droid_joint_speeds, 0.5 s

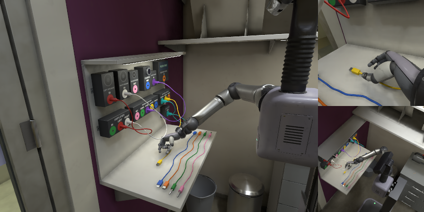R joints 86 60 61 103 4 0 -41, 520 -91 41, 0 76 -64, 100 0 0, 13, tips 12 22 104, 13 57 106, 6 37 63, -8 34 56. Torso joints 801. Base. Camera 163 663 534, 42 -86 -30, -90 -43 -4

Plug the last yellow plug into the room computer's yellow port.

[-0.28, -0.14, 0.24, 0.00, -0.06, 0.22, 0.01, 0.85, 0.000, 0.000, 0.000, 0.000, 0.000, 0.000, 0.000, 0.000, 0.000, 0.000, 0.000, 0.000, 0.000, 0.000, 0.000, 0.000]
